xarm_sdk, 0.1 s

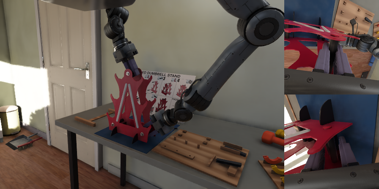R 236 -95 48, 0 77 -64, 0 -64 -77, 32. L 242 -14 299, 19 -41 -89, 0 -91 41, 14. Base. Camera -415 -477 400, 82 52 -24, 54 -84 4
right.set_servo_cartesian([235.6, -94.6, 47.9, -129.8, 0.1, -0.2])
right.set_gripper_position(291)
left.set_servo_cartesian([241.6, -14.4, 299.0, 155.2, -10.0, 4.4])
left.set_gripper_position(131)
base.move(0.0, 0.0, 0.0)

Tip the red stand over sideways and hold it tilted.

right.set_servo_cartesian([236.4, -94.6, 48.1, -129.8, 0.0, -0.2])
right.set_gripper_position(2)
left.set_servo_cartesian([241.8, -13.5, 304.1, 155.0, -9.9, 4.5])
left.set_gripper_position(0)
